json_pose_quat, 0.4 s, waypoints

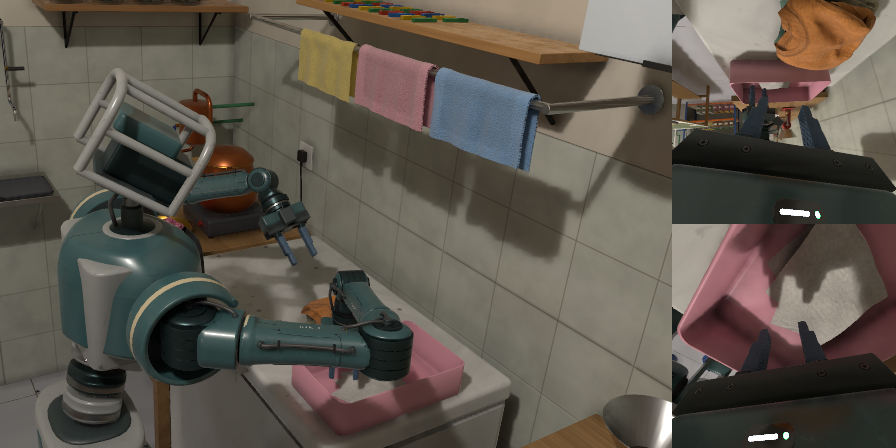R 430 -122 64, 0 -1 -100, 85 -53 1, 39. L 470 148 212, 18 -70 -69, 97 0 26, 44. Base. Camera -287 -1135 927, 51 77 -39, 85 -52 8
{"right": {"position": [0.430, -0.122, 0.064], "rotation": [0.005, 0.875, 0.484, 0.000], "gripper": 0.039}, "left": {"position": [0.470, 0.148, 0.212], "rotation": [0.352, 0.684, 0.613, -0.182], "gripper": 0.044}, "base": [0.000, 0.000, 0.000]}

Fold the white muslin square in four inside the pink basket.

{"right": {"position": [0.428, -0.121, 0.036], "rotation": [-0.001, 0.854, 0.521, -0.003], "gripper": 0.036}}
